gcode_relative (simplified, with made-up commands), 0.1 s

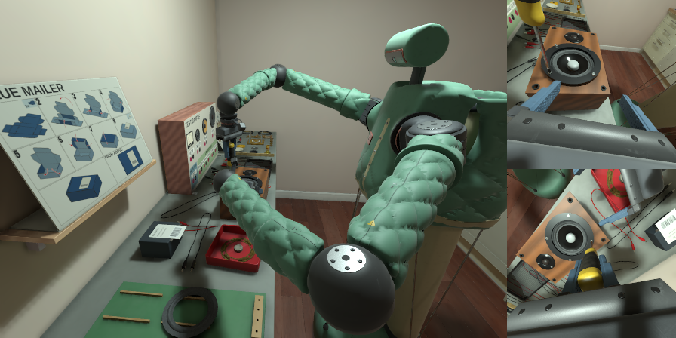R 724 24 1100, 0 -1 -100, 48 88 -1, 29. L 640 103 984, -18 -83 -53, -98 22 0, 110. Base. Camera 495 952 1443, 13 -91 -40, -99 -14 1

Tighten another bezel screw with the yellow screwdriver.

T1 G91 G1 X0.0 Y0.0 Z0.0 A0.0 B0.0 C0.0 S19.0
T2 G91 G1 X0.0 Y0.0 Z0.0 A0.0 B0.0 C0.0 S110.0
